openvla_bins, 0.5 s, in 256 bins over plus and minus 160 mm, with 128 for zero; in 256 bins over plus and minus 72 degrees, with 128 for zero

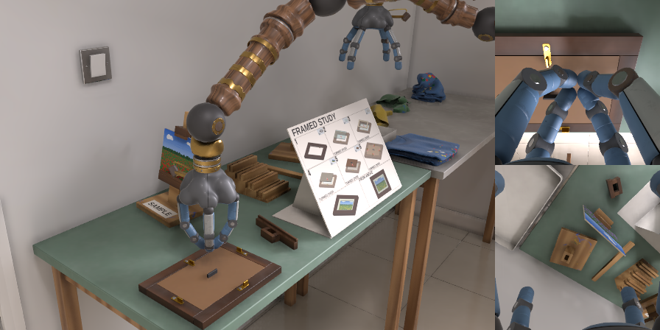R 412 -354 1705, 0 93 37, -71 26 -65, 195, tips 0 -110 179, 109 0 179, 0 109 179, -109 0 179. L -87 174 1148, -1 93 37, -8 -37 92, 9, tips 0 13 179, 14 0 179, 0 -15 179, -14 0 179. Base. Camera 1433, 0 -93 -37

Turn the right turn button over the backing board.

129 128 129 128 128 128 255 128 128 128 128 128 128 128 128 128 128 128 128 178 106 147 128 128 128 0 128 124 128 124 128 128 128 132 128 132 128 128 128 128 128
